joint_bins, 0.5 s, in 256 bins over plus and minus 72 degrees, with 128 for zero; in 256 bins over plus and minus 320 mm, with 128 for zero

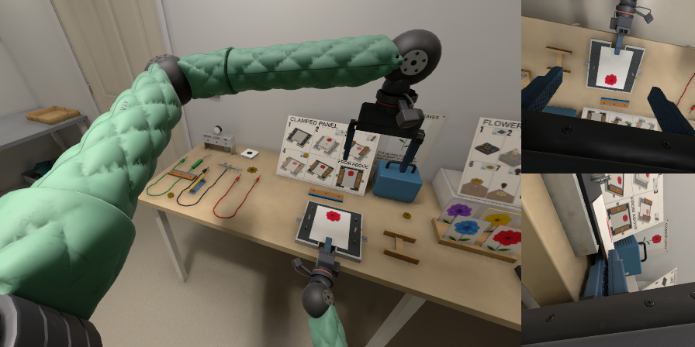R joints -3 4 -34 114 119 37 -34, 681 33 22, 100 6 0, 0 0 100, 3. L joints 102 29 -84 113 104 -97 85, 640 -14 394, 0 0 -100, 0 100 0, 110. Torso joints 708. Base. Head 25 35. Camera 141 39 663, 74 35 -58, 42 -91 0

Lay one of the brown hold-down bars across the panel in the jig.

128 128 128 128 128 128 128 42 128 129 128 128 128 128 126 255 128 128 128 128 128 128
